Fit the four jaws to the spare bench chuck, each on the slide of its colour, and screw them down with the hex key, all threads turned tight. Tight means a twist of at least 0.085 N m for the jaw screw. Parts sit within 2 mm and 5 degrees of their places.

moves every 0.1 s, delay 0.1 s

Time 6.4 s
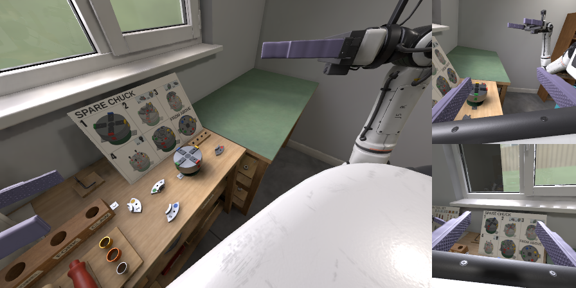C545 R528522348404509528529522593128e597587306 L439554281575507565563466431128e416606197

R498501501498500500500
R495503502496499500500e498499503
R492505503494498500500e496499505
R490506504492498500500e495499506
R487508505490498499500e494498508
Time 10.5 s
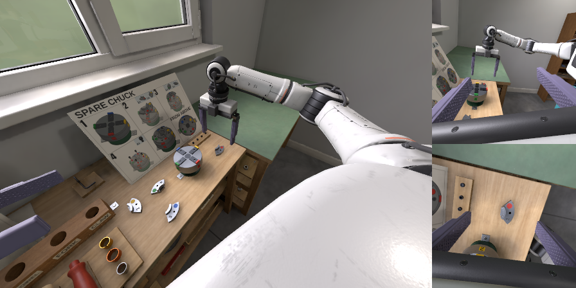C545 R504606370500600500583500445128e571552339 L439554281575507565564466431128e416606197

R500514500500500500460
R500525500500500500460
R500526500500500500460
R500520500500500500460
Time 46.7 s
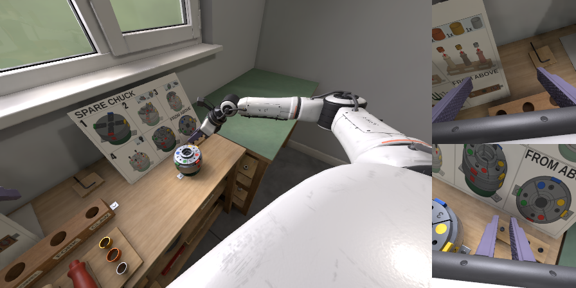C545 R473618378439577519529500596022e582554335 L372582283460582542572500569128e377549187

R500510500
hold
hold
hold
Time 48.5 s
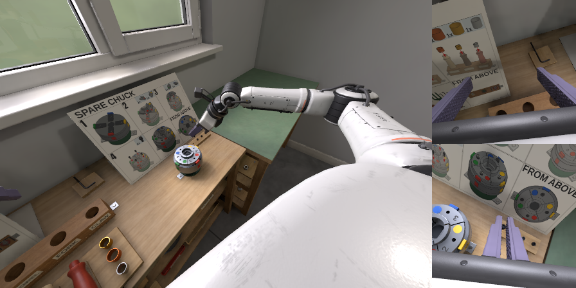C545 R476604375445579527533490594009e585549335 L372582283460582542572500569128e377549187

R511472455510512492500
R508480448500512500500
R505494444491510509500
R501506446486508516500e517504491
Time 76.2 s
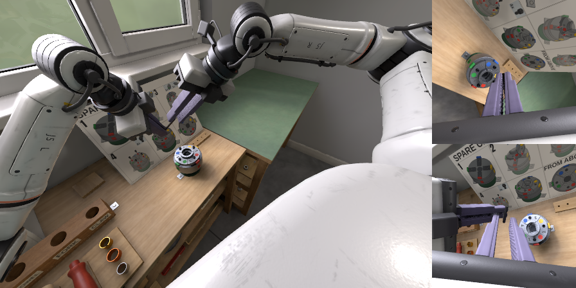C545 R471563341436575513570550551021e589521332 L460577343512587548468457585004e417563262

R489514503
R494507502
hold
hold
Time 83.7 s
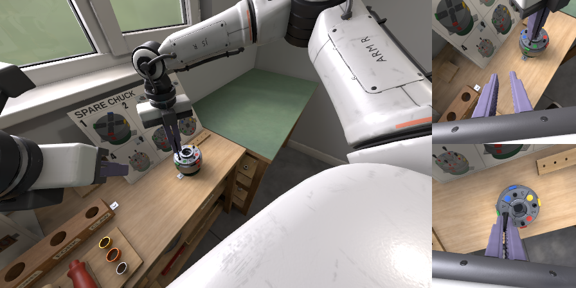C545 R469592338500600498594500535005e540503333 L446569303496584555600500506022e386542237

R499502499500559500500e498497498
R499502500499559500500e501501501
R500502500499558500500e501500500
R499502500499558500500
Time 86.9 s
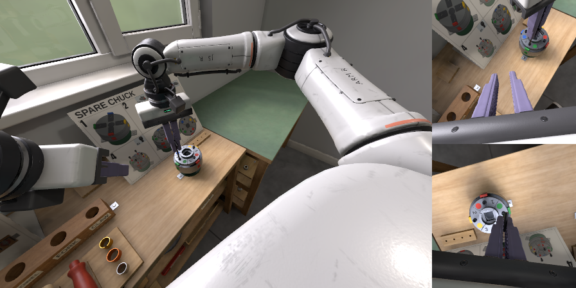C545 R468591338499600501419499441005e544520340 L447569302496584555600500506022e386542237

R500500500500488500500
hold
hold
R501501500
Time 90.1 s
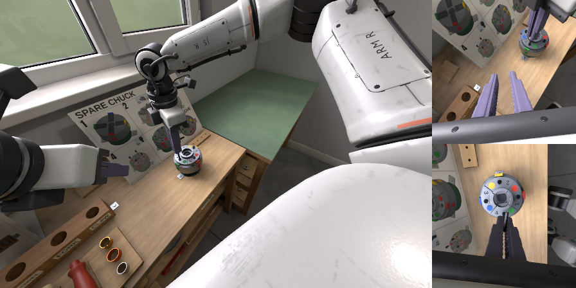C545 R469592338498600499551500414005e541502332 L446570303496584555600500506022e386542237

R500495500500509499500
R500495499500478500500
R501497499500454500500
R501500500500443500500
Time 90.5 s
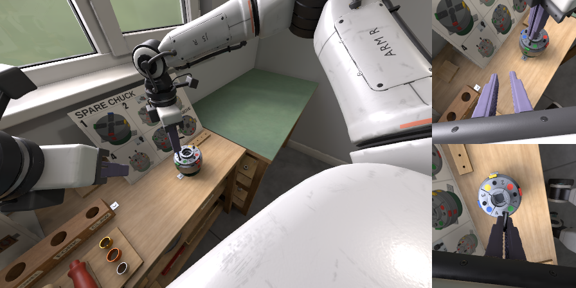C545 R469591338499600499555500416005e541500331 L447570302496584555600500506022e386542237

R500500500500441500500
R500500500500442500500
R500500500500442500500e501509504
R500500500500441500500
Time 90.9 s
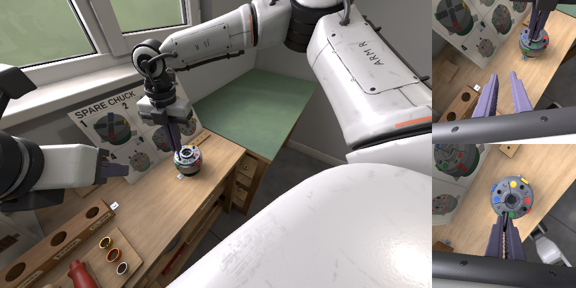C545 R469591338500600498599500489005e542506335 L447570302496584555600500506022e386542237

R500500501500441501500
R501501501500442500500
R501501500500442500500e501507503
R500500500500441500500
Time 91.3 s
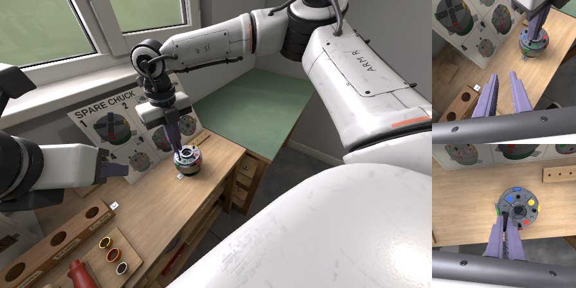C545 R469591338501600499571500570005e542511336 L446569302496584555600500506022e386542237

R500500500500441500500
R500500501500441500500
R500500500500442500500
R500500500500442500500e502506502
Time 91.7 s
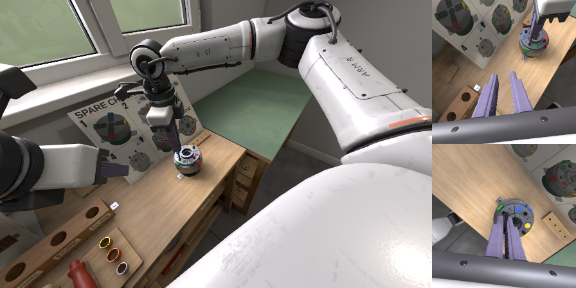C545 R469591338501600500489500599005e543514338 L447570302496584555600500506022e386542237

R500500500500441500500
R499500500500441500500
R499500500500441500500e502506502
R500501500500442500500
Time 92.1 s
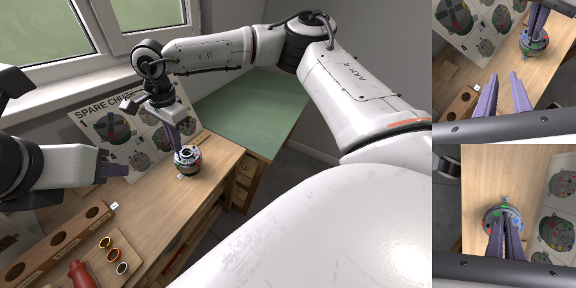C545 R469591338500600501416500554005e544517339 L447569302496584555600500506022e386542237

R500500500500442500500
R500500500500441499500
R500501500500441499500e500504501
R499500500500441500500
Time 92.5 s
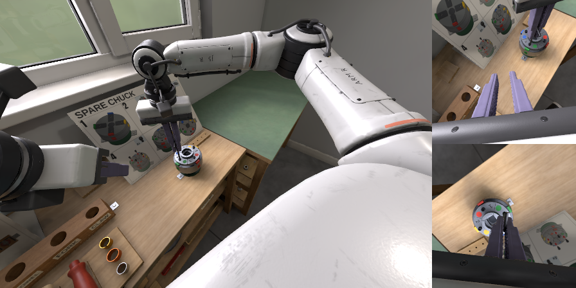C545 R469591338500600501405500469005e544521340 L447570302496584555600500506022e386542237

R500500500500446500500
R500500500500466500500
hold
R500500500
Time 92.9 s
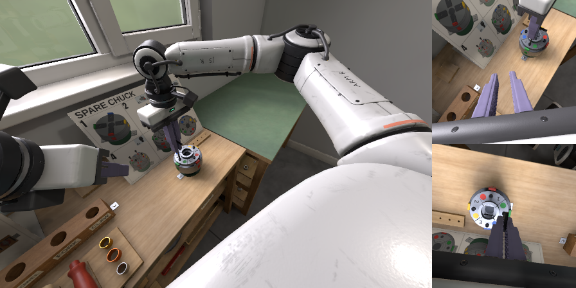C545 R469591338499600501442500419005e545523340 L447570302496584555600500506022e386542237

R500501500500500500500
hold
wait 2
R500501500
R500504500
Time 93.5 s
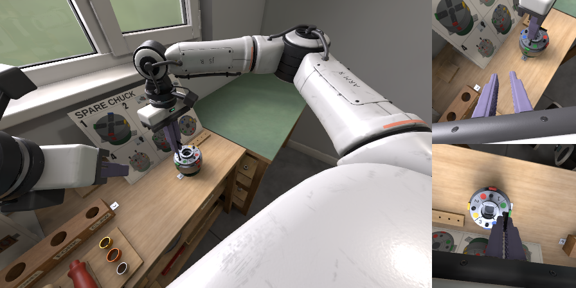C545 R469591338499600501442500419005e545523340 L447570302496584555600500506022e386542237

R500506500500504500500
R500505500500525500500
R500503500500547500500e497493498
R500503500500557500500
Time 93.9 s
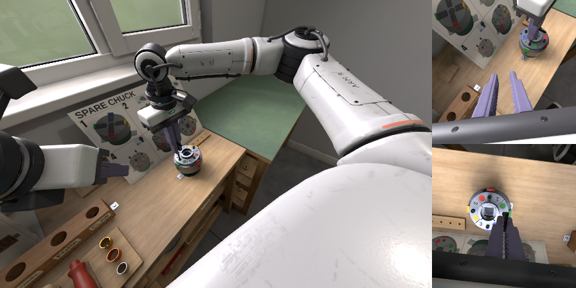C545 R469592338499600501436500423005e544523341 L447570302496584555600500506022e386542237

R501503500500559500500
R501503500500559500500
R501503500499559500500
R501503500499559500500e498493498
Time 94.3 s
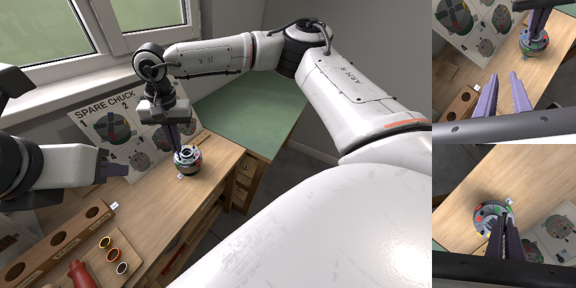C545 R469592338500600502400500508005e544520340 L446569302496584555600500506022e386542237

R500503500500559500500
R500503499500559499500
R500503499500559500500
R501503499500559500500
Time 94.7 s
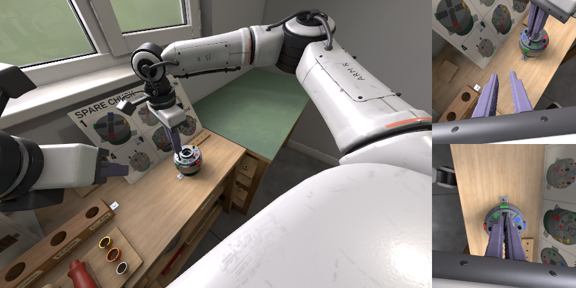C545 R469592338501600501443500582005e543517339 L446569303496584555600500506022e386542237

R501503500500559500500e500493498
R500503500500559500500
R500503499500560500500
R500503499500560500500e499492497
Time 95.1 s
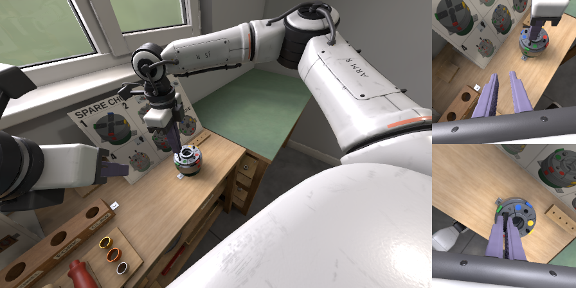C545 R469592338501600500528500596005e543514338 L447570303496584555600500506022e386542237

R500503499499559500500
R500503500499559500500
R500503499500559499500e497489495
R500503499500559499500
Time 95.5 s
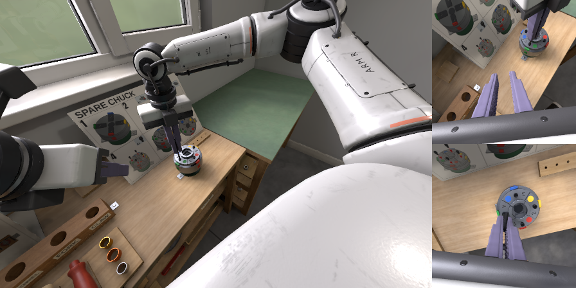C545 R469592338500600498592501539005e543511337 L447569302496584555600500506022e386542237

R500503500500559499500
R500503500500559500500
R500503500500559500500e497487494
R500503500500559500500
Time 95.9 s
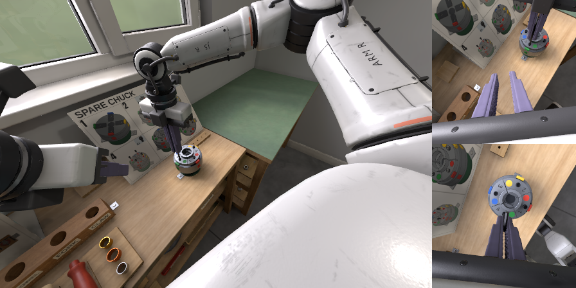C545 R469592338499600499588500453005e542506335 L446569303496584555600500506022e386542237

R500503500499555499500
R500499500499535499500
R500496500500509500500
R500495499500477500500
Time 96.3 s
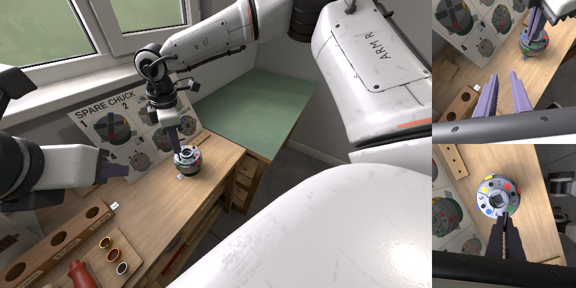C545 R469592338499600499534500406005e541502332 L447570302496584555600500506022e386542237

R500497499500453500500
R500499500500444500500
R501500501500442500500
R501500500500441500500e502509504
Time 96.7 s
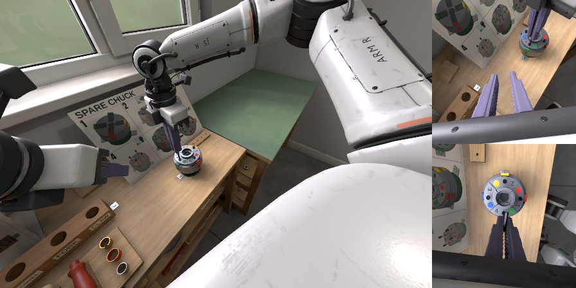C545 R469591338499600498579500439005e542505334 L447570302496584555600500506022e386542237

R500500500500441501500
R500500500500442501500
R500501500500442500500
R500501501501441500500
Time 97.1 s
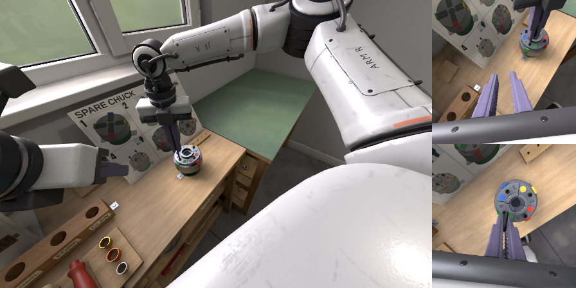C545 R469591338500600498597500523005e543509336 L446569302496584555600500506022e386542237

R500500501500441500500e500506502
R500500500500442500500
R500500500500442500500
R500500500500441500500
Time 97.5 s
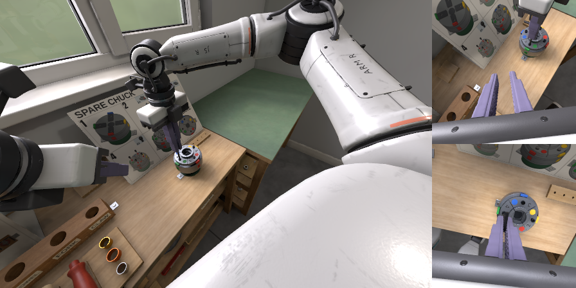C545 R469591338501600499544500590005e542513337 L447569302496584555600500506022e386542237

R500500500500441500500
R500500500500441500500e501505502
R500500501500441500500
R500500500500442500500
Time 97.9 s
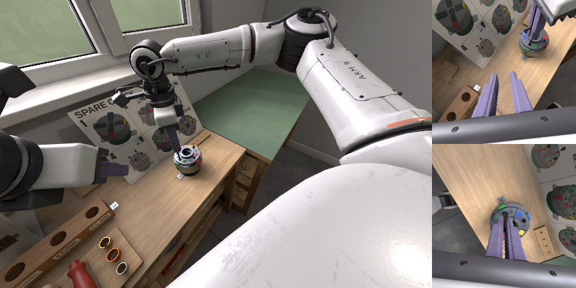C545 R469591338501600501457500590005e543517339 L447569302496584555600500506022e386542237

R500501500500442500500
R499500500500441500500e501504501
R499500500500441500500
R500500500500441500500
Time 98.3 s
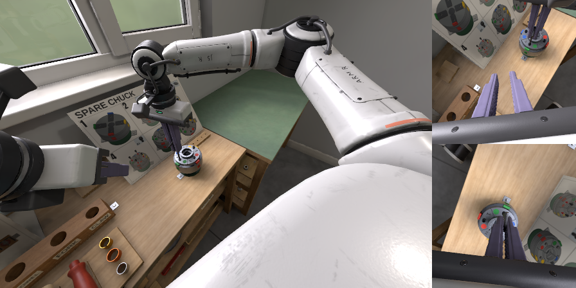C545 R469591338500600501406500534005e544519339 L447570302496584555600500506022e386542237

R500501500500442499500
R500500500500442500500
R500500500500445500500e501503501
R500500500500466500500
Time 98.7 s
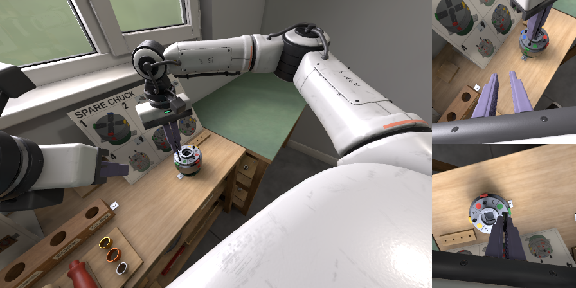C545 R469591338499600501414500449005e544523340 L446569302496584555600500506022e386542237

R500500499500488500500
hold
R500500500
hold
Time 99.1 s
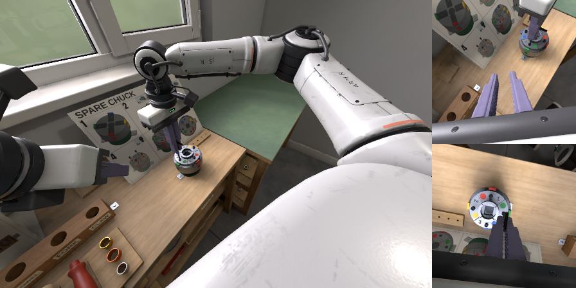C545 R469591338499600500442500418005e545523340 L447570302496584555600500506022e386542237

R500501501
hold
R500504501
R500506500500504500500
R500505500501525500500
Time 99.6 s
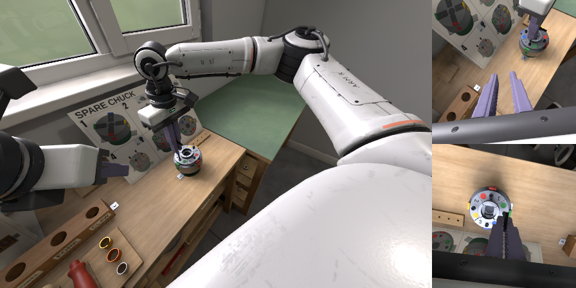C545 R469592338499600500442499418005e545523341 L447570302496584555600500506022e386542237

R500503501500547500500
R500503501500557500500
R500503501500559500500e498493498
R500503501500559500500
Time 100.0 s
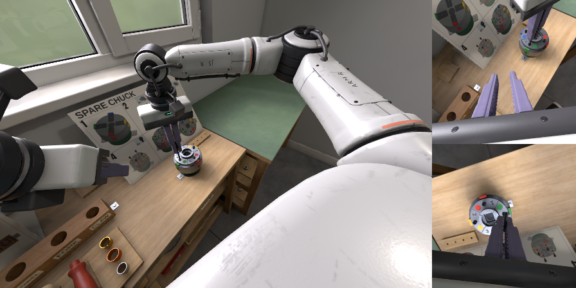C545 R469593339499600501407500464005e544523340 L446570303496584555600500506022e386542237

R501503501500559500500
R501503500500559500500
R501503500500559500500e498493498
R500503500500559500500
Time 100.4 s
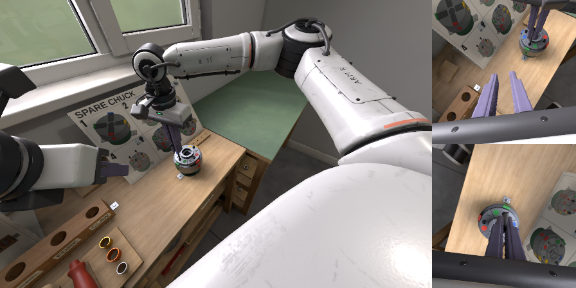C545 R469592339500600501413500549005e544520340 L446569303496584555600500506022e386542237

R500503500500560499500
R500503500500560500500
R500503500500559500500
R500503500500559500500e499491497
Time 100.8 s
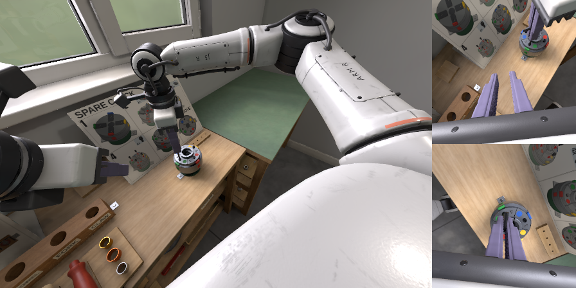C545 R469592338502600500484500599005e543517339 L447569303496584555600500506022e386542237

R500503500500559500500
R500503500501559500500
R500503500500559500500
R500503500500559500500
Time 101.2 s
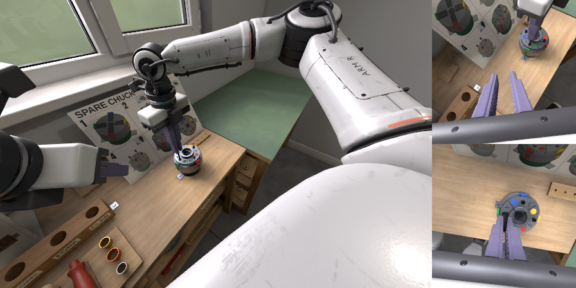C545 R469592338501600499566500575005e543513338 L446569303496584555600500506022e386542237

R499503500500560499500e498490496
R499503500500560499500
R500503500500559500500
R500503500500559500500
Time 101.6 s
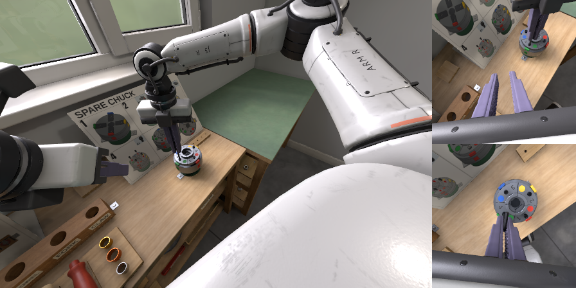C545 R469592338500600498600500495005e542510336 L447569303496584555600500506022e386542237

R500503501500559500500
R500503501500559499500e495486493
R500502501500555499500
R500499500500535500500
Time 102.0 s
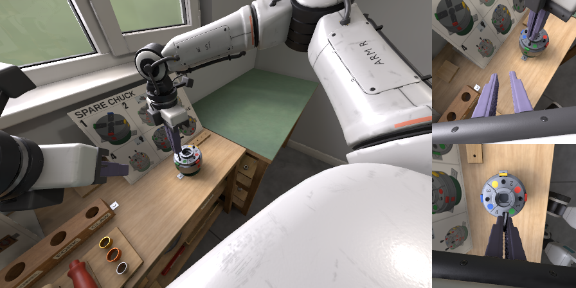C545 R469593338499600499559500420005e542505334 L447569303496584555600500506022e386542237

R500495500500509500500
R500494500500477500500
R500497500500453500500
R501500500500444500500
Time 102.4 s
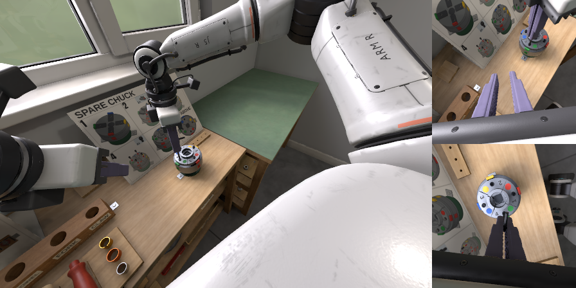C545 R469591338499600499547500412005e542503333 L447569302496584555600500506022e386542237

R500500500501442500500
R500500500501441500500
R500500500500441500500e500507503
R500500501500442500500
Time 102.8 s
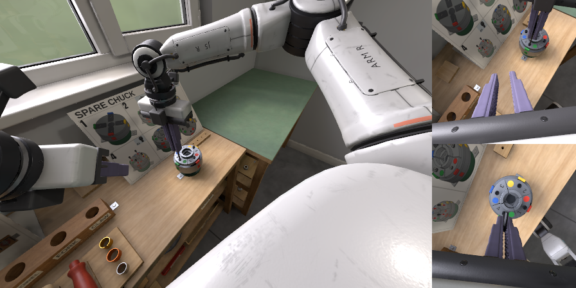C545 R469591338500600499598500479005e543509336 L447569302496584555600500506022e386542237

R500500500500442500500
R501501500500441500500
R500501500500441500500
R500500500500442500500
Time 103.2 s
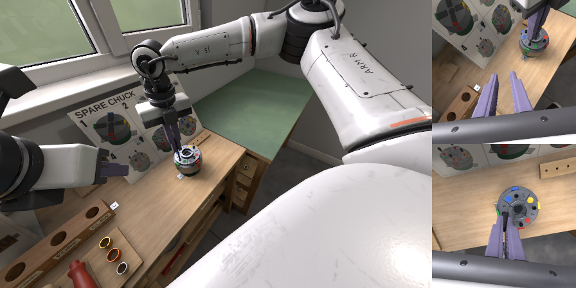C545 R469591338501600499578500563005e543513337 L447570302496584555600500506022e386542237

R500500500500442500500e500506502
R500500501500441500500
R500500501500441500500
R500500500500441500500
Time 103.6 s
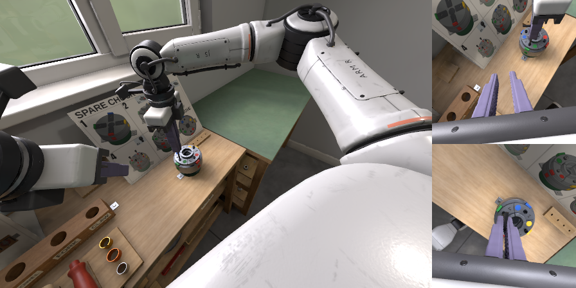C545 R469591338501600500500500600005e543516338 L447570302496584555600500506022e386542237

R500500500500442500500e500504501
R500500500500442500500
R500500500500441500500
R500501500500441499500
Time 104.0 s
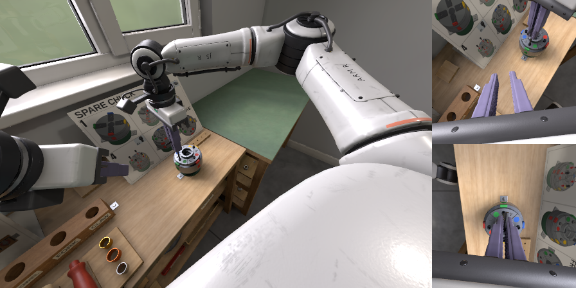C545 R469591339500600501423499563005e544519339 L446569302496584555600500506022e386542237

R499501500500441499500
R499500500500441500500e501504501
R500500500500442500500
R500500500500442500500
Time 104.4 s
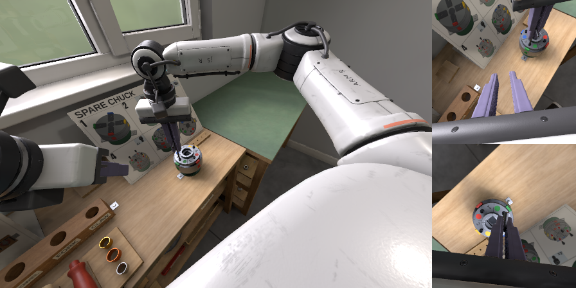C545 R469591339500600501402500479005e544522340 L447569302496584555600500506022e386542237

R500500500500445500500
R500500500500466500500
R500500500500488500500
hold
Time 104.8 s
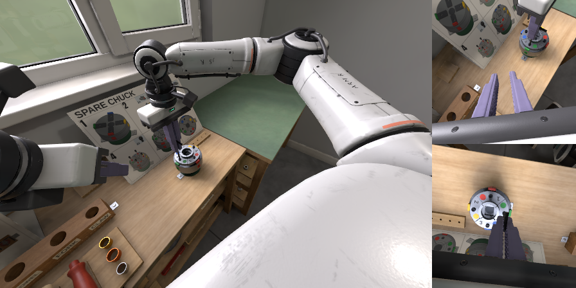C545 R469591338499600501441500419005e545524341 L447569302496584555600500506022e386542237

hold
R499501499
R499502499
R500504499
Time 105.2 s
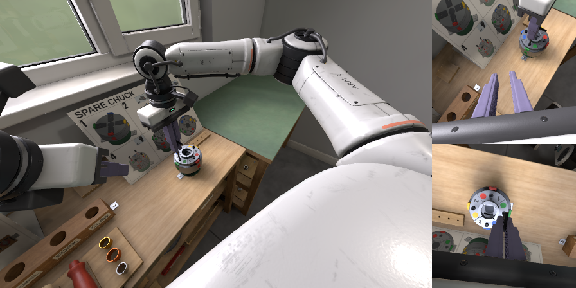C545 R468591338499600501442500418005e545524341 L447569302496584555600500506022e386542237

R500506500500504500500
R500505500500523500500e499496499
R500505500500543500500
R500503500500553500500
